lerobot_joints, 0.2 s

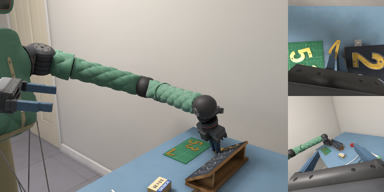R joints 30 33 -4 139 -119 70 12, 647 -176 1155, 69 70 -19, 70 -71 -7, 110. L joints 65 42 -64 85 49 -100 -83, 922 378 835, 17 33 -93, 89 -46 0, 8. Torso joints 600. Camera 1176 -594 1349, -50 82 -29, 86 52 -1
{"right_j1.pos": 30.2, "right_j2.pos": 33.4, "right_j3.pos": -4.2, "right_j4.pos": 139.3, "right_j5.pos": -119.3, "right_j6.pos": 70.0, "right_j7.pos": 12.3, "right_grip.pos": 100, "left_j1.pos": 65.3, "left_j2.pos": 42.3, "left_j3.pos": -63.9, "left_j4.pos": 84.9, "left_j5.pos": 48.8, "left_j6.pos": -99.7, "left_j7.pos": -83.1, "left_grip.pos": 7, "t1.pos": 600.1}

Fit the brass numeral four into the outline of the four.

{"right_j1.pos": 30.3, "right_j2.pos": 33.4, "right_j3.pos": -4.2, "right_j4.pos": 139.4, "right_j5.pos": -119.2, "right_j6.pos": 70.0, "right_j7.pos": 12.4, "right_grip.pos": 100, "left_j1.pos": 65.6, "left_j2.pos": 42.3, "left_j3.pos": -63.7, "left_j4.pos": 85.1, "left_j5.pos": 49.1, "left_j6.pos": -100.1, "left_j7.pos": -83.2, "left_grip.pos": 5, "t1.pos": 600.0}
